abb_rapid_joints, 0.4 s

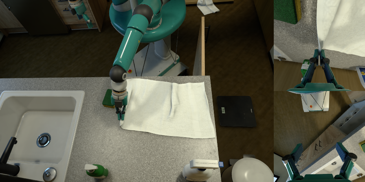R joints -42 36 77 -15 81 46, 435 59 1077, 0 0 -100, 0 100 0, 96. L joints 28 42 60 -27 42 29, 622 566 932, 38 26 -89, -71 69 -10, 3. Torso joints 516. Camera 701 983 1821, -22 -46 -86, -75 64 -15
T_ROB_R: MoveAbsJ [-41.8,36.2,76.6,-15.0,81.2,46.0], vmax, fine, tool0;
T_ROB_R: g_MoveTo 96.0;
T_ROB_L: MoveAbsJ [28.2,41.6,60.2,-26.7,42.5,28.9], vmax, fine, tool0;
T_ROB_L: g_MoveTo 3.1;
Set_torso [515.7];

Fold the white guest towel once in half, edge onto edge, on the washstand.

T_ROB_R: MoveAbsJ [-41.8,36.2,76.6,-15.0,81.2,45.9], vmax, fine, tool0;
T_ROB_L: MoveAbsJ [27.6,42.4,59.9,-28.2,42.6,29.3], vmax, fine, tool0;
T_ROB_L: g_MoveTo 0.0;
